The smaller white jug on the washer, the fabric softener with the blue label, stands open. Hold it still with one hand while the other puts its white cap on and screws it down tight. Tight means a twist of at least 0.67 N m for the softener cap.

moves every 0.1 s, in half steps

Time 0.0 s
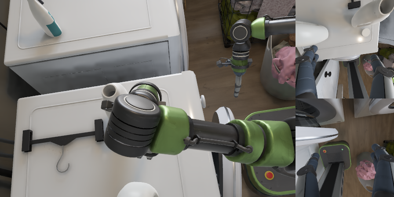C567 R557770382495600495492505600126t500425646i512574647m488574647e635678387 L481655299496600501512500599126t500575645i512426647m488426647e560635280

R502498499t500501500i500499500m500499500 L504498499
R501486497499496503500t500509500i500491500m500491500 L503504497501500504500
R501464496497490505500t500512500i500488500m500488500 L505512494500498508500
R497432490493480513500t500511500i500489500m500489500 L505524490501496516500
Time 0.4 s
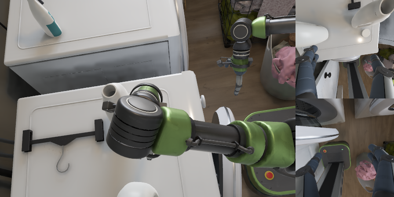C567 R556768381494600494489506599112t500435646i512564647m488564647e635678386 L481656299493600501512500599126t500575645i512426647m488426647e561636280

R493402485491472518500t500510499i500490499m500490499 L508534485501494525500
R485382480491466524500t500511500i500489500m500489500 L511542482503492530500
R474372477490466528500t500502500i500499500m500499500 L512546479502492533500
R458374473491468530500t500513501i500490501m500490501 L512546479502492533500
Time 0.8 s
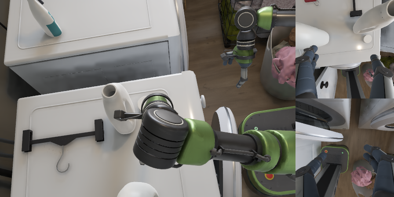C567 R553749378483598487471508595095t500443646i512556647m488556647e640678385 L482663296478597501508500600126t500575645i512426647m488426647e568647278

R443380472491474532500t500502500i500500499m500500499 L510546480502492533500
R428388470492478534500t500512500i500490500m500490500 L511546482503492535500
R417394470492482536500t500499499i500499499m500499499 L513546481503492535500
R410400468492486536500t500509499i500493500m500493500 L515546481501492535500
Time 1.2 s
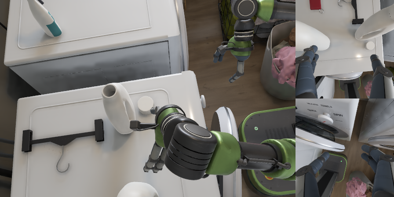C567 R543734374469593480459506591080t500452646i512549647m488549647e638678386 L482669293462592501504500600126t500575645i512426647m488426647e580658277

R406406467492488536500t500496500i500502500m500502500 L517544480500490534500
R400414462492490536500 L517544480500490534500
R397420459490492535500t500494500 L517544482500490534500
R393430454490492535500 L517544482500490534500
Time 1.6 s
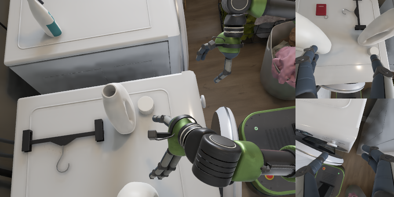C567 R525718367452583474453501588085t500448646i512550647m488550647e630679388 L484677290444583499498500600126t500575645i512426647m488426647e593667277

R391438448487492533500 L517544482500490534500
R391450440487494531500 L519544479500490534500
R390458432486494530500 L519544479498490534500
R391472425486494528500 L521542479498490534500
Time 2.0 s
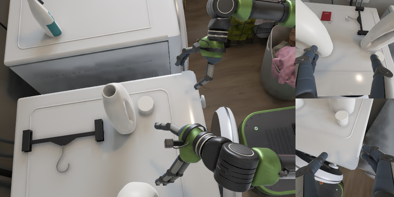C567 R506710357440572466450498586086t500448646i512551647m488551647e619679389 L486684287430571495493500600126t500575645i512426647m488426647e607673277

R391480421485496526500 L521542481496488533500
R398490423484496522500 L522540483497488530500
R411496430486498517500 L520536485496488526500
R429502441490500514500 L517528486496490522500
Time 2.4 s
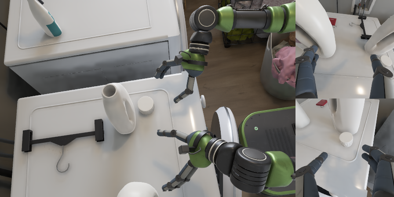C567 R490708345433562460448499585086t500448646i512551647m488551647e606677388 L489690284420559489486500599126t500575645i512426647m488426647e619677278

R446504454493500511500 L513520489497492518500
R467504468494500506500 L510514493497494511500
R483500485
hold
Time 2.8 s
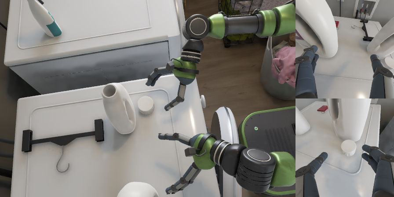C567 R484708340431558458448500585086t500448646i512551647m488551647e600675386 L490693283417553486483500599126t500575645i512426647m488426647e625678278

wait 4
R504498501
L504496501
hold
hold
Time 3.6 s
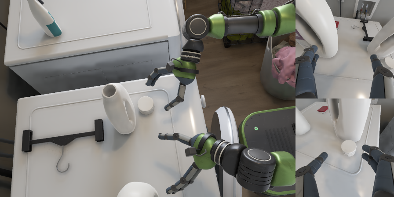C567 R484708340431558458448500585086t500448646i512551647m488551647e600675386 L490693283417553486483500599126t500575645i512426647m488426647e625678278

hold
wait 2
Lt500505498i500495498m500495498
Lt500515492i500485492m500485492
Lt500523485i500476486m500476486
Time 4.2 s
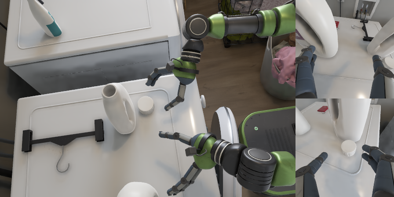C567 R484708340431558458448500585086t500448646i512551647m488551647e600675386 L490693283417553486483500599126t500583642i512418643m488418643e625678278

Lt500523483i500476484m500476484
hold
hold
hold
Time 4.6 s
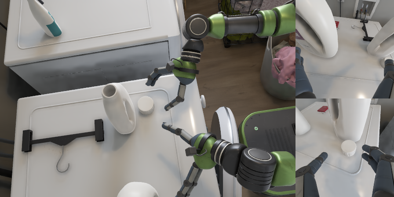C567 R484708340431558458448500585086t500448646i512551647m488551647e600675386 L490693283417553486483500599126t500601628i512398629m488398629e625678278

hold
R496510499t500505500i500496500m500496500 Lt500494504i500505503m500505503
R485522500 Lt500487509i500513508m500513508
R470540497i500496500m500496500 Lt500487509
R456552495t500504500i500495500m500495500 Lt500488508i500511507m500511507
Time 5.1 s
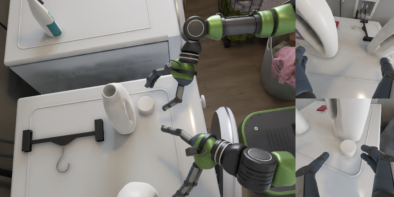C567 R482711340431558457448500585078t500452646i512548647m488548647e598675386 L491692283417553486483500599126t500592635i512408635m488408635e625678278

R453554490t500507500i500495500m500495500 Lt500494504i500510506m500510506
R456548487t500503500i500497500m500497500 Lt500496503i500507504m500507504
R466536486t500503500i500497500m500497500 Lt500497503i500506504m500506504
R475524487t500513498i500489499m500489499 Lt500496503
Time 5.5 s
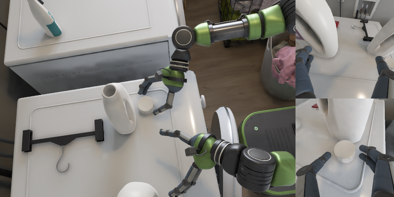C567 R474720338431558457448500585070t500456646i512544647m488544647e589671385 L490693283417553486483500599126t500585640i512417641m488417641e625678278

R487514492t500504500i500497500m500497500 Lt500494503i500504502m500504502
R494506495t500512498i500490499m500490499 Lt500498501i500502501m500502501
Rt500494500i500503500m500503500
Rt500503500i500496500m500496500
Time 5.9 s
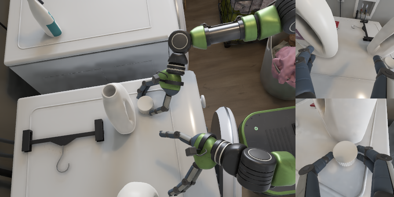C567 R472722337431558457448500585054t500465645i512536646m488536646e586670384 L491693283417553486483500599126t500581642i512420642m488420642e625678278

Rt500499501i500495500m500495500
Rt500500501i500495500m500495500
Ri500495500m500495500
Ri500501500m500495500
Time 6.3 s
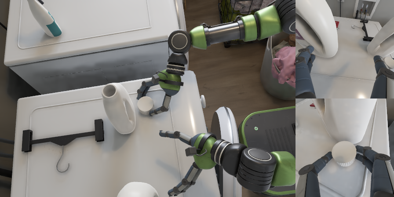C567 R472722337431558458448500585053t500463646i512533646m488533646e586670384 L490693283417553486483500599126t500582642i512419642m488419642e625678278

Ri500501500
Rt500512498i500493499m500494499
Rt500523494i500484497m500487497
Rt500531490i500478494m500480494
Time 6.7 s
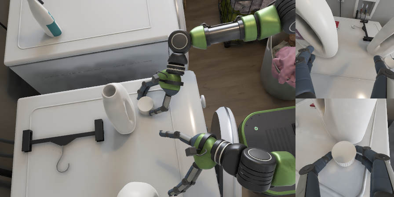C567 R472722337431558458448500585050t500464645i512532646m488531647e586670384 L490693283417553486483500599126t500582642i512419642m488419642e625678278

Rt500528491m500479494
Rt500528491i500477494m500477493
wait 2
R503474501
R503446501 L501498504
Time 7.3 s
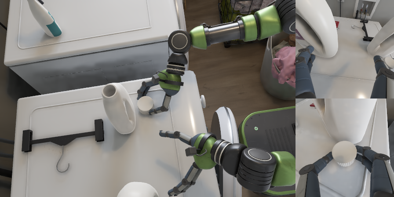C567 R472721337431558458448500585047t500467645i512532646m488531646e586670384 L490693283417553486483500599126t500582642i512419642m488419642e625678278

R500406506500492500500 L496500520501502502500
R499378511500484500500 L490504541499502504500
R498358520500476500500 L481510571500502506500
R497350524500472500500 L470514598499504511500
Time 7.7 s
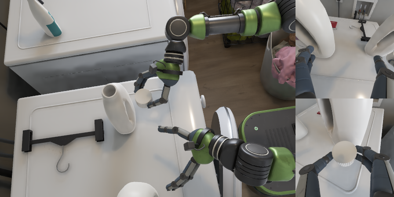C567 R472707338433558454444500583047t500467645i512532646m488531646e585670385 L489693286416552486484500599126t500582642i512419642m488419642e624678279

R495350531500470500500 L465516614499504511500
R494350533500470500500 L461518621497504511500
R491350537500470500500 L456520619497504511500
R488352535502470499500 L451524616499504511500
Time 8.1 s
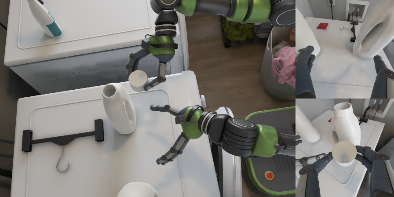C567 R471681343442558443430500572047t500467645i512532646m488531646e576665388 L482696306413547487486500599126t500582642i512419642m488419642e619677282

R484366530502474499500 L440526609499504511500
R481384521502476499500 L431530601500504508500
R478416505500482500500 L418534585
R477442493500486500500 L407536565t500498502i500502502m500502502
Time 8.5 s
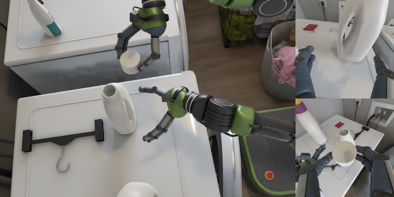C567 R468661347450559436421500561047t500467645i512532646m488531646e564656391 L471701323410542488487500599126t500582642i512419642m488419642e607673288

R483468486 L405532538t500494503i500503501m500503501
L412526515t500496502i500502501m500502501
L429518501t500493503i500503502m500503502
L448510495t500487505i500508504m500508504
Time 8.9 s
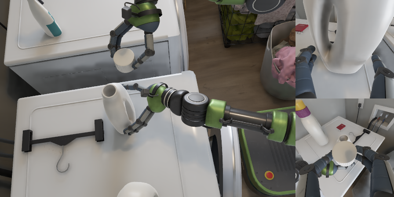C567 R465658346453559434419500559047t500467645i512532646m488531646e560652390 L457706328410542489488500599126t500578644i512422644m488422644e590664293

L471504494t500499500i500503502m500503502
Lt500503499
R504498499 Lt500506498
Lt500501500i500499500m500505501
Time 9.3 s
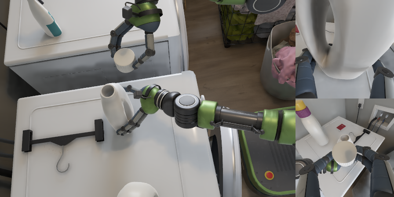C567 R466657346453559434419500559047t500467645i512532646m488531646e560652390 L452707327410542489488500599126t500575645i512424645m488426646e585661294

Lt500501500m500513501
Lm500513500
Lt500487504i500510503m500506502
Lt500472508i500519506m500512505
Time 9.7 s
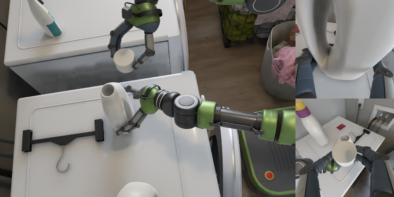C567 R465658346453559434419500559047t500467645i512532646m488531646e560652390 L452707327410542489488500599126t500578644i512423645m488433646e585660294

Lt500462507i500526506m500520506
L504496499t500468506m500525506
Lt500469504i500525506m500529504
Lt500471504m500530505
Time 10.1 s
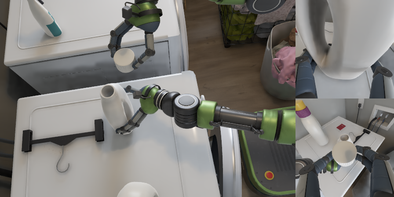C567 R465658346453559434419500559047t500467645i512532646m488531646e560652390 L452707327410542489488500599123t500569647i512428646m488430647e585660294

hold
hold
Rt500527492i500476493m500476493
hold
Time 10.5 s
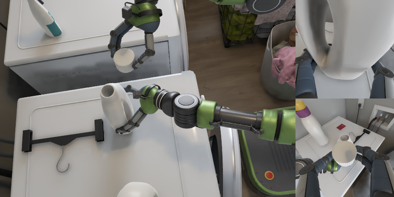C567 R465658346453559434419500559047t500467645i512531646m488531646e560652390 L452707327410542489488500599122t500569647i512429647m488431647e585660294

hold
R505498496 L508494498
hold
hold
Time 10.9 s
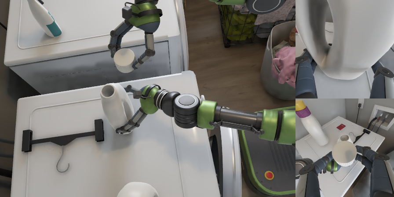C567 R465658345453559434419500559047t500467645i512531646m488531646e560652390 L452707327410542489488500599122t500569647i512429647m488431647e586661294

hold
hold
R494496489500496500500
R485496478500490500500 L503496497
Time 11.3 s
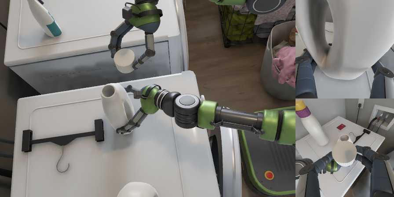C567 R465658345453559434419500559047t500467645i512531646m488531646e560652390 L452707327410542489488500599122t500569647i512429647m488431647e586661294

R468498460502482499500
R456498447502476499500 L503498497
R450500436502472499500
R450500434502472499500
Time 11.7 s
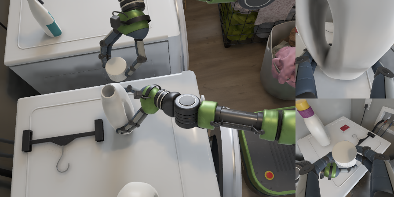C567 R459658338461559430413500549047t500467645i512531646m488531646e551642387 L452707327410542489488500599122t500569647i512429647m488431647e586661294

R457504438502478499500 L504500499
R468506445502484499500
R482514462
R494518475
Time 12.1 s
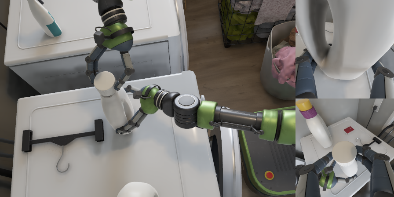C567 R452659329469560426408501539047t500467645i512531646m488531646e540625383 L452707327410542489488500599122t500569647i512429647m488431647e585661294

R501520489
R503520495
R504518499
R506514498
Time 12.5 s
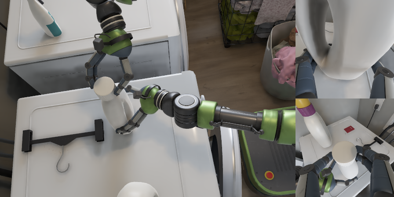C567 R452663328469560426408500539047t500467645i512531646m488531646e539621382 L452707327410542489488500599122t500569647i512429647m488431647e585661294

R506510500
Lt500472504m500530504
hold
hold
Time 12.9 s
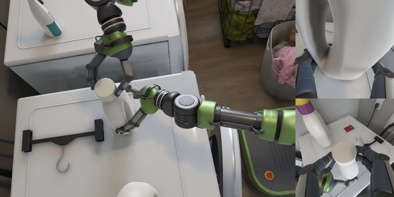C567 R452664328469560426408500539047t500467645i512531646m488531646e539621382 L452707327410542489488500599122t500569646i512429647m488432647e585660294

hold
hold
hold
hold
